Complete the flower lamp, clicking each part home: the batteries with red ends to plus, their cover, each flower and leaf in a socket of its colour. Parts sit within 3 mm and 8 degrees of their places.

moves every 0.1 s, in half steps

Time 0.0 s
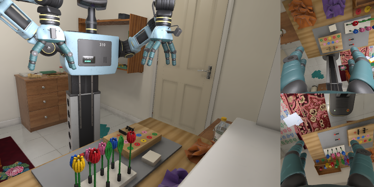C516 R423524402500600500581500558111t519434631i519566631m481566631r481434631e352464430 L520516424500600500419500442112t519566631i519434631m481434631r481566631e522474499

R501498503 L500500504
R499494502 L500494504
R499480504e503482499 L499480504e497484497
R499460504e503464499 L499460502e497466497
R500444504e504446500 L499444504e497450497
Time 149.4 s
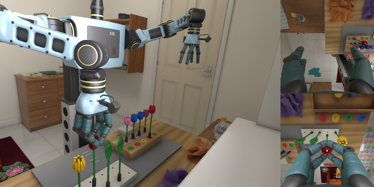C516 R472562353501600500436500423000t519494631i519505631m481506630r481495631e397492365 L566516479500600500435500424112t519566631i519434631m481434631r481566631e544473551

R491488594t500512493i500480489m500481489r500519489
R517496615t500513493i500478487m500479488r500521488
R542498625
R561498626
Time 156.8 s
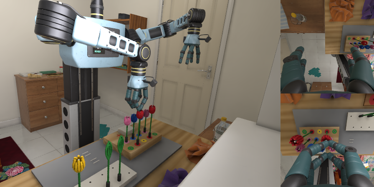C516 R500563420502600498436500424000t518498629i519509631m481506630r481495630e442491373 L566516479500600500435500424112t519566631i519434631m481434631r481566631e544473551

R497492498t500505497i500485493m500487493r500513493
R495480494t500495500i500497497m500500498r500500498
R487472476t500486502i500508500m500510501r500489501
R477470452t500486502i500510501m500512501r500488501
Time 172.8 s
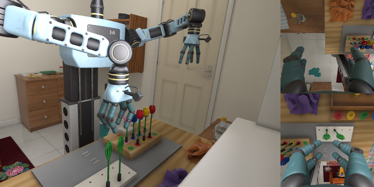C516 R485562371500600500436500423027t519478631i519522631m481522631r481478631e410489364 L566516479500600500435500424112t519566631i519434631m481434631r481566631e544472552

R499508504 Le501508496
R500520507
R500534507
R499542504t500505500i500495500m500495500r500504500
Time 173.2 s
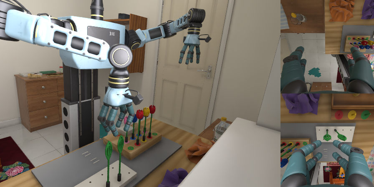C516 R485565372500600500436500423027t519478631i519522631m481522631r481478631e411491364 L566516479500600500435500424112t519566631i519434631m481434631r481566631e544473551

R499540502
R497532500t500502500i500498500m500498499r500502500
R497518500t500503499i500495499m500494498r500505499
Rt499500500i500499500m500499500r500499500
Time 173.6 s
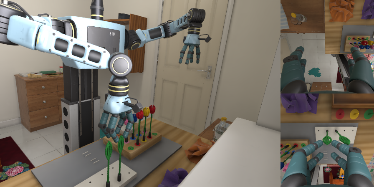C516 R485570372500600500436500423018t519483631i519517631m481516630r481483630e412494364 L566516479500600500435500424112t519566631i519434631m481434631r481566631e544473551

Rt500503499i500495499m500495499r500504499
Rt500505499i500493498m500493498r500506498
hold
Rt500505499i500493498r500505499
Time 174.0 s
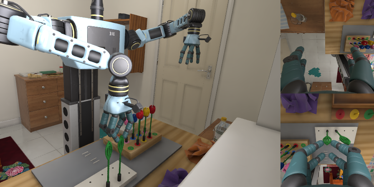C516 R485570372500600500436500423015t518484630i519516631m481510629r481488629e412494364 L566516479500600500435500424112t519566631i519434631m481434631r481566631e544473551

Rm500497499r500503499
Rt500505499i500492498
Rm500498500r500502500
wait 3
R497486500
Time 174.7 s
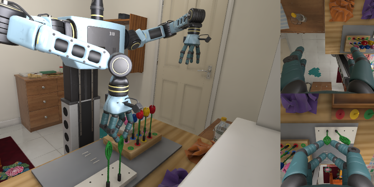C516 R485570372500600500436500423013t518485631i519515631m481507628r481491629e412494364 L566516479500600500435500424112t519566631i519434631m481434631r481566631e544473551

R499470502
R501448506t500506498i500491497m500499500r500501500
R506436512
R520444527
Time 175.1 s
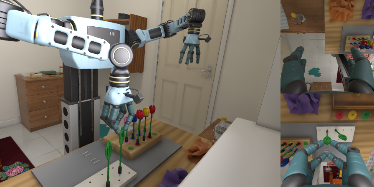C516 R486562373500600499436500423013t518486631i519515631m481507628r481491629e411492364 L566516479500600500435500424112t519566631i519434631m481434631r481566631e544473551

R541462546
R563480571
R579490590e593490517
R585498606e606490526
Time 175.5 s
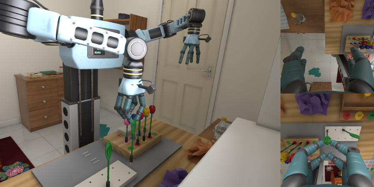C516 R496559384500600500436499423012t518486631i519515631m481507629r481491629e421490366 L566517479500600500435500424112t519566631i519434631m481434631r481566631e544473551

R586498614
R584500617
R580498620
R576500622
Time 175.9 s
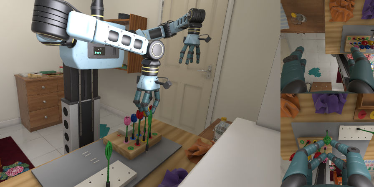C516 R511559403499600499436499423012t518486631i519515631m481507629r481491629e440489372 L566517479500600500435500424112t519566631i519434631m481434631r481566631e544473551

R572498624
R568500626
R561498629
R550498630
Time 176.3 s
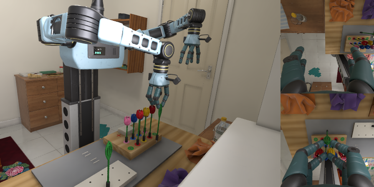C516 R522559424499600499436499423012t518486631i519515631m481507629r481491629e456490384 L566517479500600500435500424112t519566631i519434631m481434631r481566631e544473551

R537498629
R512500616
R489500595
R472498564
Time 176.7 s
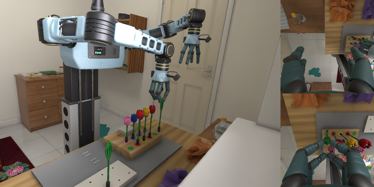C516 R525559443499600499436499423012t518486631i519515631m481507629r481491629e465491395 L566517479500600500435500424112t519566631i519434631m481434631r481566631e544473551

R466500535
R474508516
R485516504
hold
